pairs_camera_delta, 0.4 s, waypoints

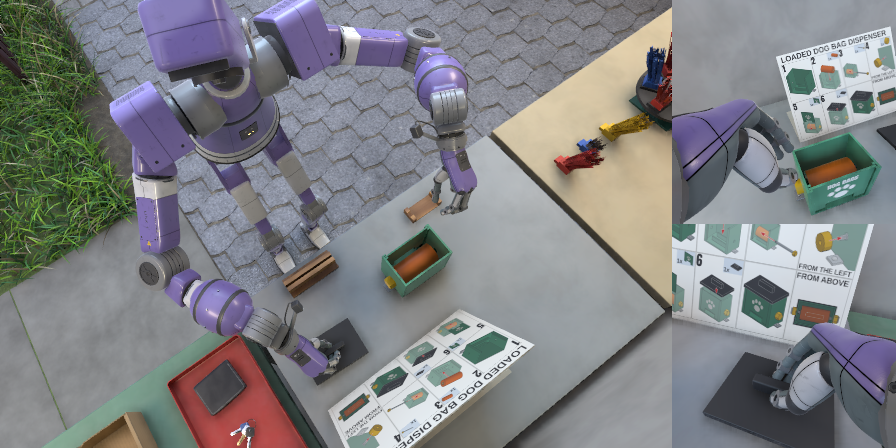R -12 321 1131, 44 11 89, 52 78 -35, 12, tips 15 31 124, 24 57 125, 6 57 126, -10 40 66. L 244 -47 1041, -21 61 77, -59 -70 40, 20, tips 15 -29 124, 24 -64 125, 6 -64 125, -10 -40 66. Base. Camera 2037, -7 -37 -93

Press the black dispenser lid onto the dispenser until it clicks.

R: position x=-1 y=-4 z=-11 rotation rx=+0.2 ry=-0.1 rz=+0.1 grip=-12 thumb thumb_x=+1 thumb_y=+19 thumb_z=-6 index index_x=-1 index_y=-7 index_z=-3 middle middle_x=-1 middle_y=-7 middle_z=-4 ring ring_x=+0 ring_y=+0 ring_z=-5 | L: position x=+0 y=+0 z=+0 rotation rx=+0.1 ry=-0.5 rz=+0.2 grip=-1 thumb thumb_x=+0 thumb_y=+0 thumb_z=+0 index index_x=+0 index_y=+0 index_z=+0 middle middle_x=-1 middle_y=+0 middle_z=+0 ring ring_x=+0 ring_y=+0 ring_z=+0 | base forward=+0 left=+0 turn_left=+0.0
